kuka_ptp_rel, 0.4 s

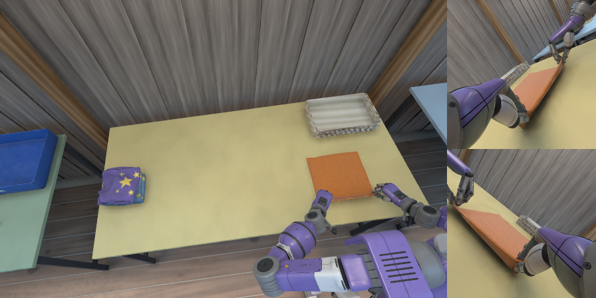R joints 41 62 -71 137 -25 -57 79, 369 -125 816, 35 11 -93, 89 27 36, 0, tips 15 39 125, 21 54 127, 2 49 124, -12 47 122. L joints 26 65 -46 132 0 -27 49, 370 125 815, 27 -24 -93, -75 55 -36, 0, tips 16 -40 125, 21 -51 126, 4 -53 126, -12 -47 121. Torso joints 428. Base. Camera 78 571 1943, 49 -1 -87, -12 -99 -6

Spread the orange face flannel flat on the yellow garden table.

R: PTP_REL {A1 -1.57, A2 0.23, A3 -0.78, A4 -0.65, A5 -1.68, A6 1.26, A7 0.25}
R: GRIP(0.4)
L: PTP_REL {A1 -1.89, A2 -0.55, A3 -0.49, A4 0.22, A5 -2.42, A6 -1.09, A7 -1.16}
